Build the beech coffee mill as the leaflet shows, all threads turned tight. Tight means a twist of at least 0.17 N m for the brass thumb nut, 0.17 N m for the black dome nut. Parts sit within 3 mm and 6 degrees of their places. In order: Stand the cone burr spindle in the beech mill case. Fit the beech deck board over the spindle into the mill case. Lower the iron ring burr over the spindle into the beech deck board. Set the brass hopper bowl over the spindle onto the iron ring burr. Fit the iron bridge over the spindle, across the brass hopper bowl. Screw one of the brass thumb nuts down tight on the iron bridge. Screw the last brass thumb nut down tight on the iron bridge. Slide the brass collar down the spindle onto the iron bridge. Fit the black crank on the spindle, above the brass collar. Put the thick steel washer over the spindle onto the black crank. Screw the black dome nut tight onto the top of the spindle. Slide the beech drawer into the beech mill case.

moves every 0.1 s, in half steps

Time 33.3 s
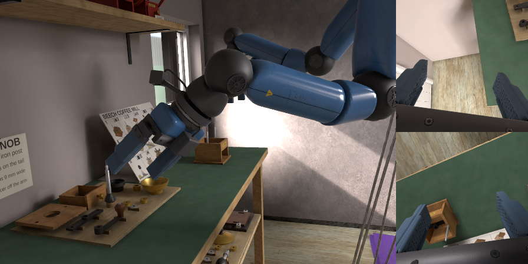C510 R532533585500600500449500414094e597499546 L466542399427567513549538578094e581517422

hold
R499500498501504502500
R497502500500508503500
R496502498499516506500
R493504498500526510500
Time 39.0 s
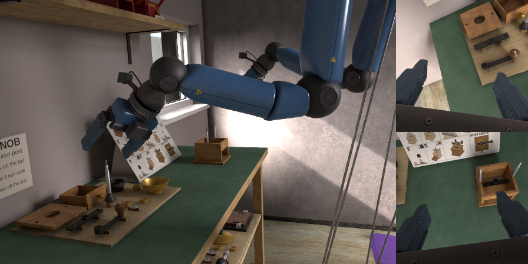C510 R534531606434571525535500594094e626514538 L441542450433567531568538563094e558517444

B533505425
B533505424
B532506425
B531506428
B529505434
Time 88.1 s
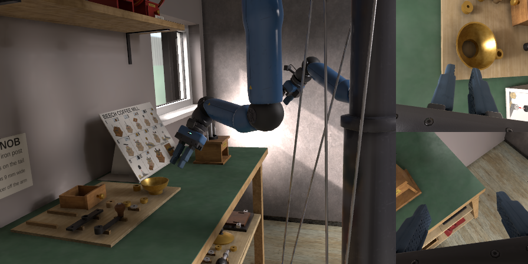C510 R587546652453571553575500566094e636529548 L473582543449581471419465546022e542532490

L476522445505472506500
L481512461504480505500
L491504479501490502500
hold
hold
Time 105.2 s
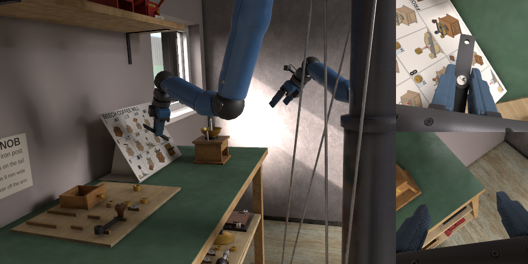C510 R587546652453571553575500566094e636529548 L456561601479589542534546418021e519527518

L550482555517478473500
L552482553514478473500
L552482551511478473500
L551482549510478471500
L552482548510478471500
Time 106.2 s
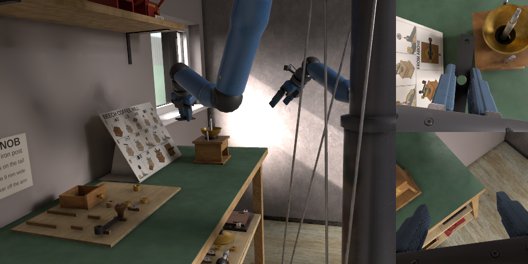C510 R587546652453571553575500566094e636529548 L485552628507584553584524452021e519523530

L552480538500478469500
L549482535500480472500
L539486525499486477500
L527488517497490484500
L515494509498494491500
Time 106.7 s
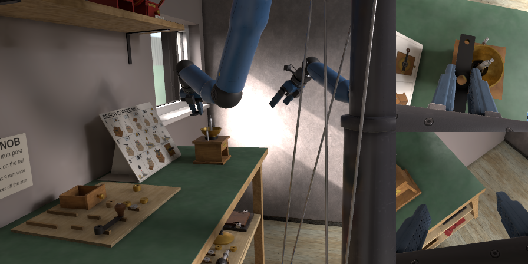C510 R587546652453571553575500566094e636529548 L496548636518582554594502467021e520520535

hold
hold
hold
hold
L517500504
L532500510
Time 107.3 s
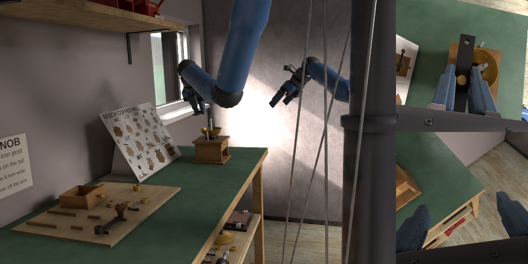C510 R587546652453571553575500566094e636529548 L499548637519582554594500467021e520520535

L543500514
L547500516
L541500513
L532502510502500499500
L517516504
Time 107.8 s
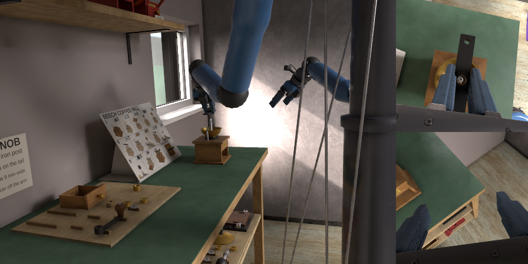C510 R587546652453571553575500566094e636529548 L510549641519582555594500467021e525521536

L504532499
L499538498
L498536501
L500534500
L502530499
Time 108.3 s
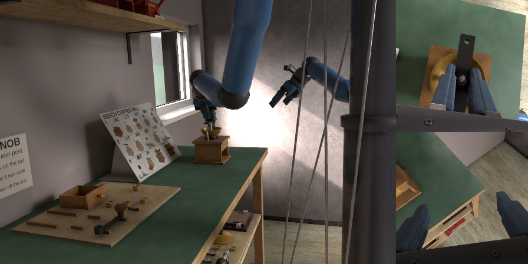C510 R587546652453571553575500566094e636529548 L510559641519582555595500467021e525522534

L502526499
L500522497
L499512498
hold
L502500499500500500500
L502498499
hold
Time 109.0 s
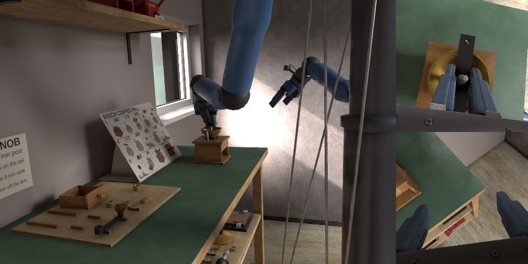C510 R587546652453571553575500566094e636529548 L510563641519582555594500467021e526522534

L499504498
L499510498
L500512497
L500512497
L500508497
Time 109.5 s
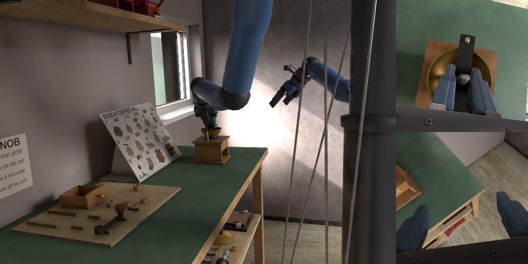C510 R587546652453571553575500566094e636529548 L510566641519581555594500467021e526522533

hold
hold
L500500497500500500510
hold
hold
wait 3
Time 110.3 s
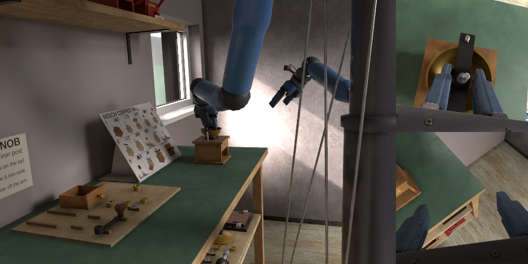C510 R587546652453571553575500566094e636529548 L510567641519581555594500467031e526523533

hold
hold
L494476484
L489452468
L483438454498500501500
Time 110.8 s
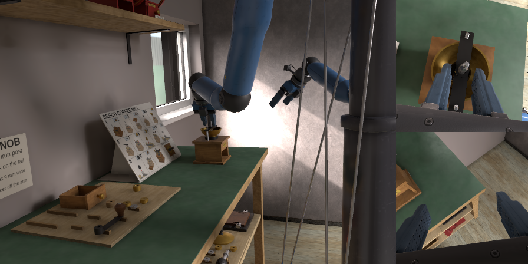C510 R587546652453571553575500566094e636529548 L508560636519582555594501467031e526524531

L477438441496498501500
L463460424491496502500
L454488409488496505509
L447508404487496503500
L444518404487496503500
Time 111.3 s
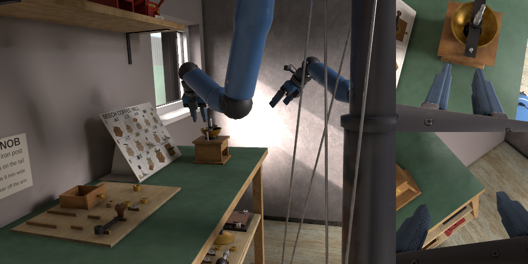C510 R587546652453571553575500566094e636529548 L496554613514586548596500471032e525528520

L444524404485496504500
L443526402485494504500
L443526402485494504500
L444524404485496504500
L444524404485496504500
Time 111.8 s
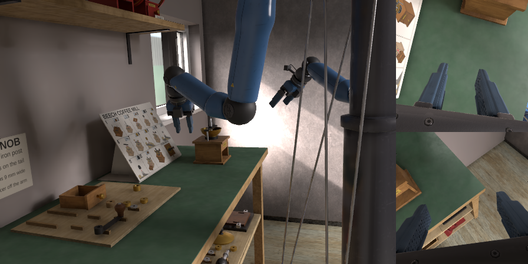C510 R587546652453571553575500566094e636529548 L481560587509592537597501475040e526530509

L444526404484494503500
L444526404484494503500
L444526404485494504500
L444524404487494503500
L444524404487496503500
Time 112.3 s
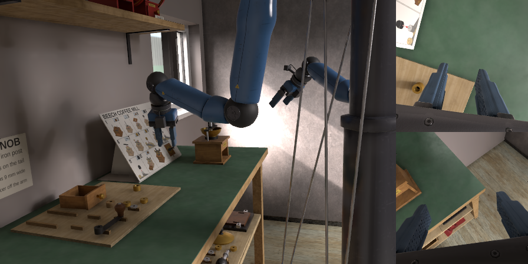C510 R587546652453571553575500566094e636529548 L465567560505596526598500480040e527531503

L443524402484496503500
L443524402484494503500
L444524404485494504500
L444524404485496504500
L444524404486496501500
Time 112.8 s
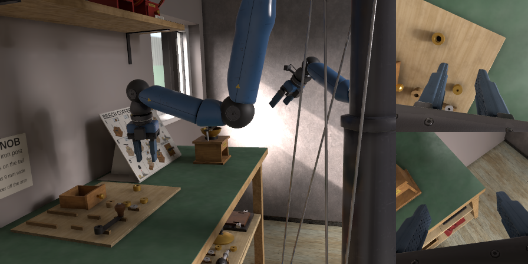C510 R587546652453571553575500566094e636529548 L450574534502599513599500484040e524531500

L444526404486494501500
L445534405484494503500
L449540413484496503500
L462544435488496502500
L475544461491496502500
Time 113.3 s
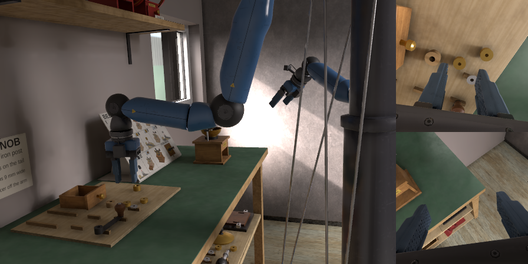C510 R587546652453571553575500566094e636529548 L437584512501600502599500489040e516529498

L490530482494498502500
L498510494
hold
hold
L500522500
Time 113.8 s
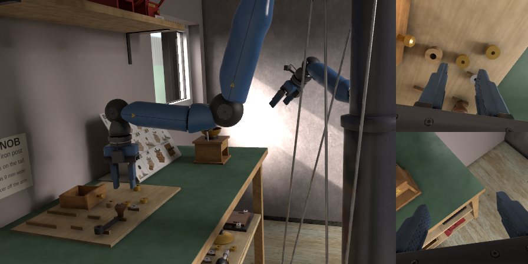C510 R587546652453571553575500566094e636529548 L437587511500600500599500490040e516529498

L502544499
L502552499
L502548499
L502538499
L500526500
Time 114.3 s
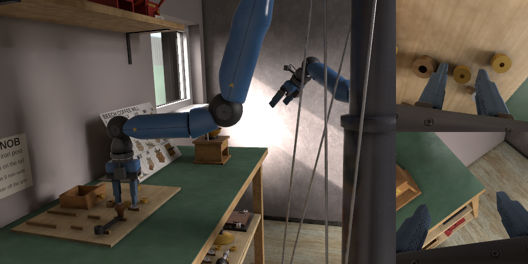C510 R587546652453571553575500566094e636529548 L437600510500600500599500490040e515529498

L500512500
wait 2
L500498500500500500460
hold
L500500500
hold
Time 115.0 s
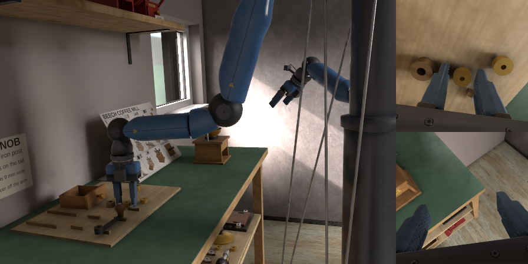C510 R587546652453571553575500566094e636529548 L437601510500600500599500490029e515529498

hold
hold
hold
hold
R496502498499494498500 L503474503500502500500
R492504496496486495500 L509448514
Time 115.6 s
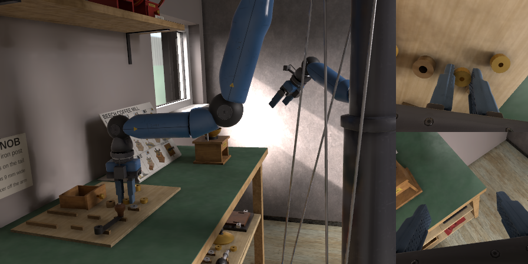C510 R586546651452572551573500569094e636529548 L437597511499600500599501489024e516529498

R488504495494476492500 L523442541500502500500
R485506494490468490500 L539450566500504500500
R482510494490466488500 L548460580500506500500
R482510494491466486500 L551468587
R481510492493466488500 L551472587502504499500
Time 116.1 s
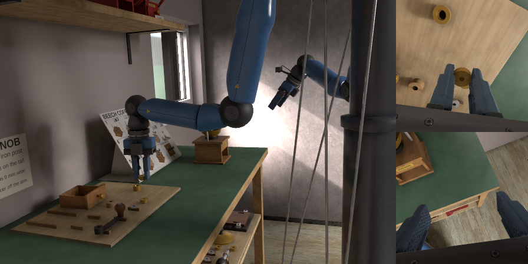C510 R582548650448580529549500587094e633526558 L449585531499600500599501485024e523531500

R482508491493466488500 L551474587502506499500
R482508491494466487500 L551476587502506499500
R484508493496466485500 L551476587502506499500
R485508494496466485500 L551474587
R486508496497464484500 L550474589500504500500
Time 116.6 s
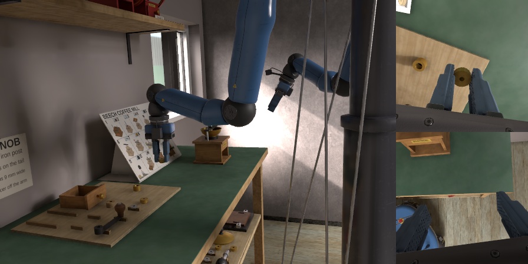C510 R577551648453588509517500598094e629520568 L463578555499600500598501481024e526531505

R485508494497464484500 L550476589500506500500
R486508493499466486500 L551476587502506499500
R488506495500466484500 L551474587502504499500
R486506496502466483460 L551474587502504499500
R486506496503466485460 L550474586502506499500
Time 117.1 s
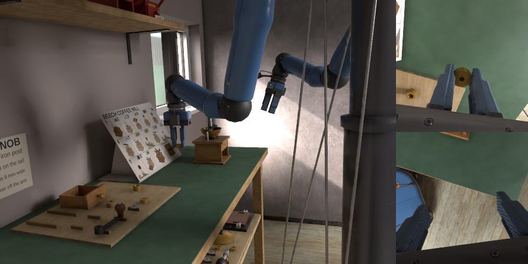C510 R573553647467594495484500599094e623514576 L478571579499600500597501476024e524529515

R486508496504466486460 L550474586500506500500
R487508497504466486500 L551474587500504500500
R486506499504466486460 L551474587502504499500
R486506499506466485460 L550474586502506499500
R487508497507466486460 L550474586
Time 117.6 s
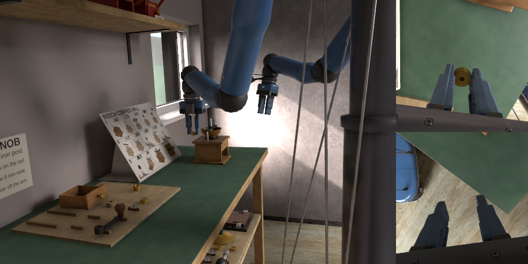C510 R569555646483598491452500588034e616508580 L492564603499600500596500471024e523524530

R487508497508466488460 L551474587500504500500
R486506499508466488500 L550474583500506500500
R486506501511466488500 L542478569
R486506501511466488500 L530482553502502499500
R487506500510466490500 L516490526
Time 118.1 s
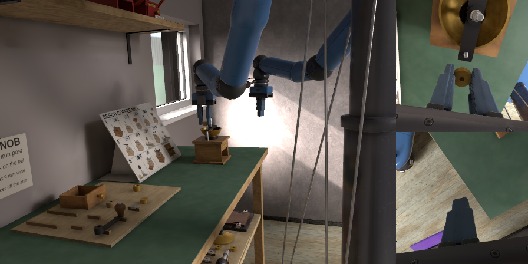C510 R565558646496600496426500567000e610505580 L503559622500600499595500468024e525515546

R484504500511466491500 L505496506
R484506500514466491500
R483506501514466491500 L499498498
R484506503515466493500
R484506503513466494500
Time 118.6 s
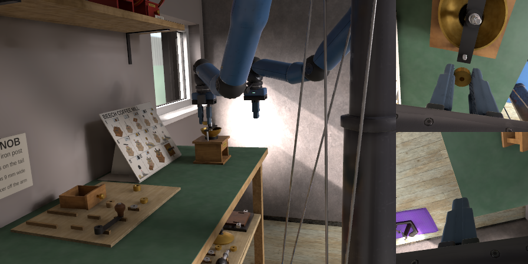C510 R561559647503600509408500539000e606506577 L503559622500600500595500468024e525514547

R483506501513466494500
R481504502515466496500
R481506502516466497500
R483506501514466499500
R481504502514466499500
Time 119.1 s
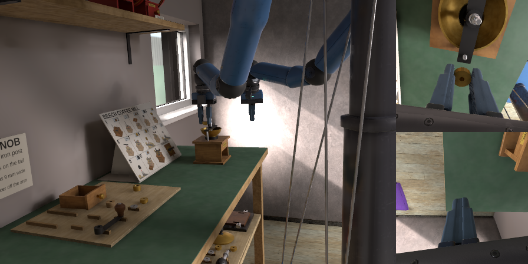C510 R556561648502597523400500507000e605509572 L503559622500600500595500468024e525514547

R480504504516466500500
R480506501516466500500
R480506501517466502500
R478506502515466503500
R478504502514466504500
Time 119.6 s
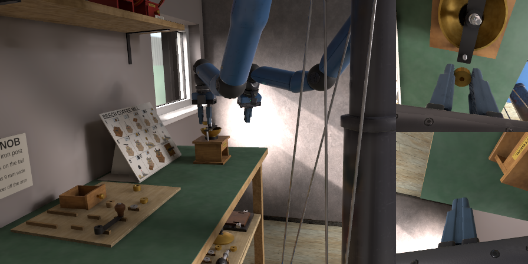C510 R550563648491593536403500474000e607514567 L503559622500600500595500468024e525514547

R477504501515464506500
R477504501515464506500
R479504499514466507500
R479504499512466508500
R479506499512466508500
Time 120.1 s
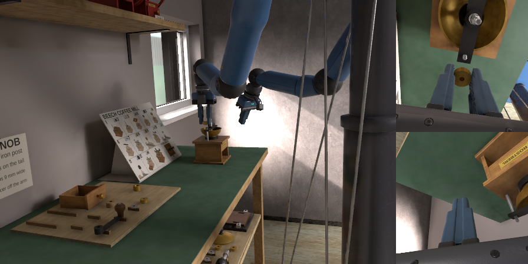C510 R544564648472587541417500444000e611518563 L503559622500600500595500468024e525514547

R476504499512466508500
R476504496512466511500
R476504496512466511500
R477504498510466512500
R476504496510466512500
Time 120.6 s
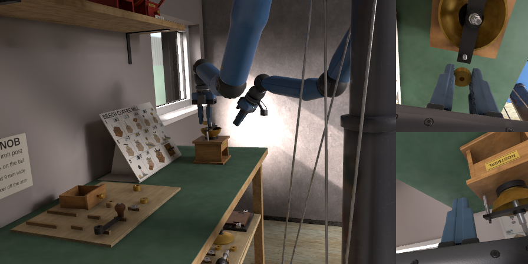C510 R537566648450578537440500420000e614519562 L503559622500600500595500468024e525514547

R478504495507466512500
R478504495507466512500
R481502495507470512500
R486500496505476509500
R490500498502484506500
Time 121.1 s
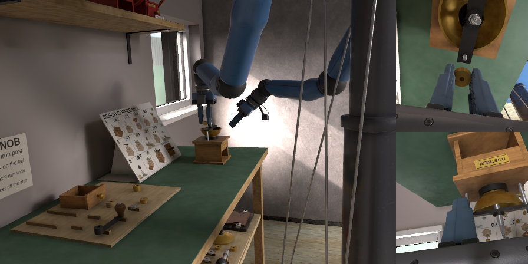C510 R532566647434571526464500407000e615518565 L503559622500600500595500468024e525514547

R492500496501488504500
hold
hold
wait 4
R500500497
hold
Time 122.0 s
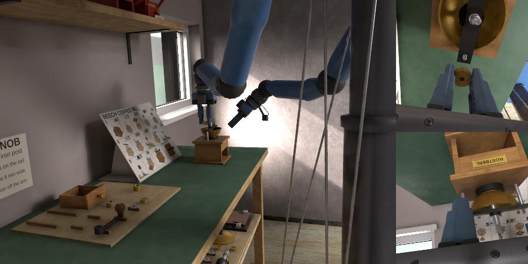C510 R531567646432570524467500406000e615518566 L503559622500600500595500468024e525514547

hold
hold
L507502515501502502500
L511504530
L509508524
L504512507
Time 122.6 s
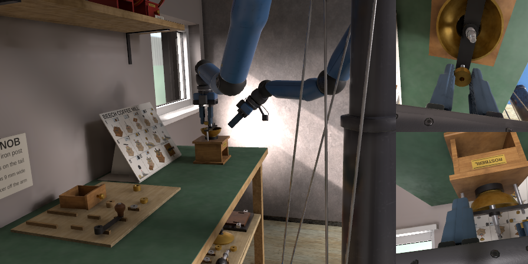C510 R531567646432570524467500406000e615518566 L505560626499600500594501467024e525512550

L500514500
L500514497
L500514497
L500512500
L500508500
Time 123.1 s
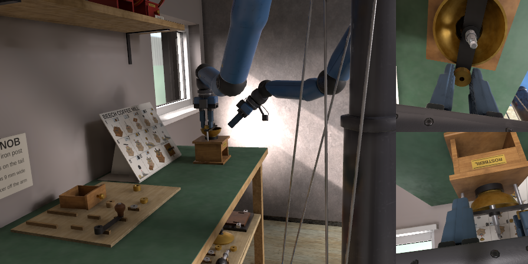C510 R531567646432570524467500406000e615518566 L505564627499600500594501467024e525512549

hold
hold
hold
R488512505 L500502500500544500500
R476526509 L500500500500586500500
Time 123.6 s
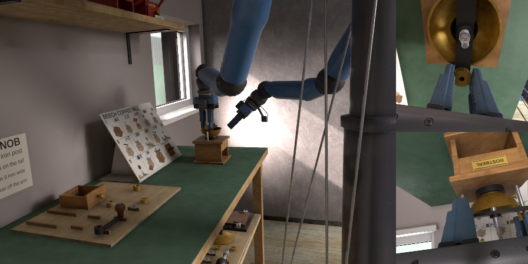C510 R529569647432570524467500406000e614517567 L505564627499600501585501447024e525512549

R472530510 L500500500500602500500
R475530508 L500500500498602501500
R483524504 L500500500498602501500
R491516502 L500500500500602500500
R497514503 L500500500500602500500
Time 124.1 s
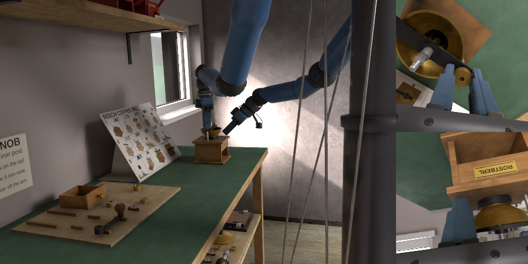C510 R524575648432569524467500406000e609512572 L505564626500600501503501400024e525513549

R498514501 L500500500498602501500
R498508501 L500500500498602501500
L500500500498602501500
L500500500498602501500
L500500500498602501500
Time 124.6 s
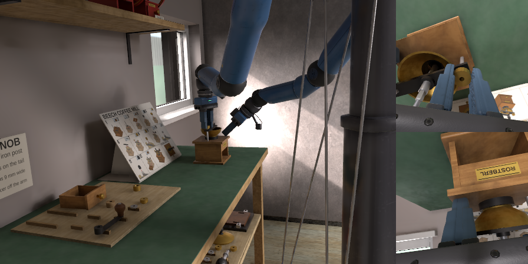C510 R524576649432569524467500406000e608510573 L505564626500600501419501441024e525513549

L500500500498602501500
L500500500497602503500
L500500500498602504500
L500500500498602501500
L500500500498602501500
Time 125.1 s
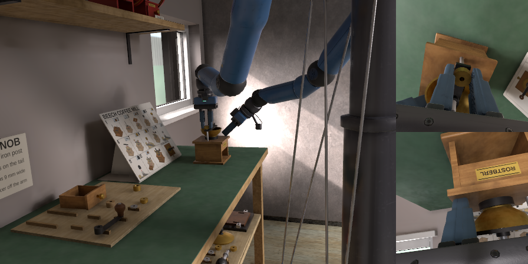C510 R524576649432569524467500406000e608510573 L504564626500600500406500533024e525513549

L500500500498602501500
L500500500498602501500
L500500500498604501500
L500500500498602501500
L500500500498602501500
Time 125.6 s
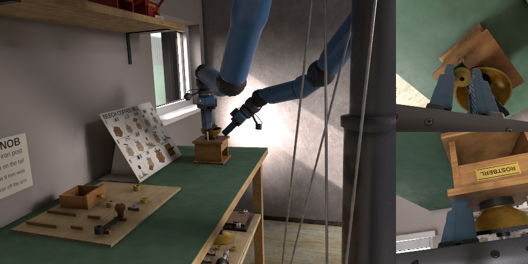C510 R524576649432569524467500406000e608510573 L504564626499600500475500597024e525512549

L500500500498602501500
L500500500498602501500
L500500500497602500500
L500500500497602500500
L500500500498602501500
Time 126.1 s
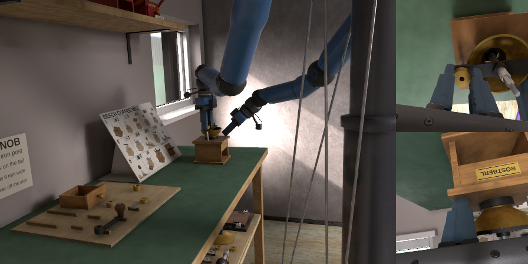C510 R524576649432569524467500406000e608510573 L504564626499600500566500575024e525512549

L500500500498596501500
L500500500498560501500
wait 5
L500502500
hold
hold
L500502500500502500510
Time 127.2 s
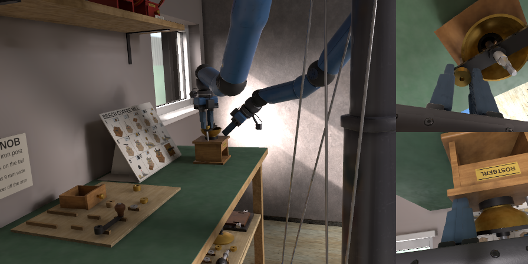C510 R524576649432569524467500406000e608510573 L504564627499600501588500547024e525512549

L500502500500502500507
hold
hold
hold
hold
L498500501500474500500
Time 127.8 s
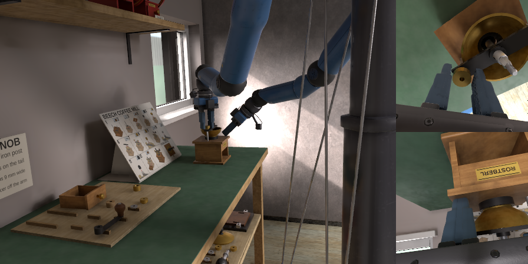C510 R524576649432569524467500406000e608510573 L505564626499600501589500546031e525513549

L498500501500430500500
L500500500500402500500
L500500500502394499500
L500500500502394499500
L500500500502392499500
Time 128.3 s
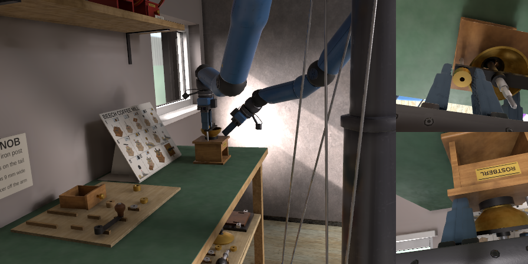C510 R524576649432569524467500406000e608510573 L504564626500600501523499597031e525513549

L500500500500392500500
L500500500499392498500
L500500503502392499500
L498500501502394499500
L500500500502392499500
